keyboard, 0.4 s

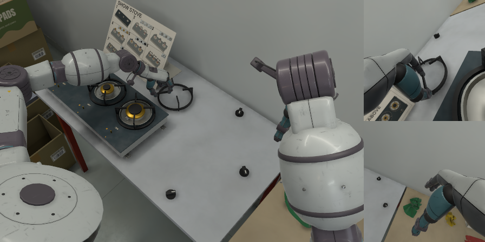R 286 601 486, 0 100 0, 77 0 63, 119, tips 21 -14 152, 30 130 154, 6 130 155. L -81 1126 1073, 15 99 3, -97 15 -20, 27, tips 21 -24 153, 22 -90 155, 9 -54 86. Base. Camera 1183, 1 78 62, 100 -1 0

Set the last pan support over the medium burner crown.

L> r18 x15 middle 0 0 -5
